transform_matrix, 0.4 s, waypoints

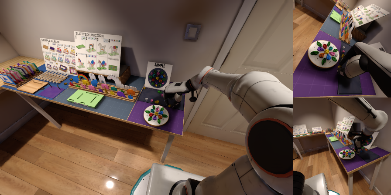R 514 143 68, 2 0 -100, 33 94 1, 1, tips 21 50 177, 23 83 179, 9 62 98, -14 58 87, -30 57 78. Camera 19 177 611, 68 17 -71, 25 -97 0
matrix: -0.942 0.334 0.021 0.514 0.334 0.942 0.000 0.143 -0.020 0.007 -1.000 0.068; gripper: 0.001; thumb: 0.021 0.050 0.177; index: 0.023 0.083 0.179; middle: 0.009 0.062 0.098; ring: -0.014 0.058 0.087; little: -0.030 0.057 0.078

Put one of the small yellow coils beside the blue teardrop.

matrix: -0.981 0.196 -0.001 0.472 0.196 0.981 0.003 0.164 0.002 0.003 -1.000 0.064; gripper: 0.000; thumb: 0.021 0.055 0.176; index: 0.023 0.079 0.177; ring: -0.014 0.058 0.086
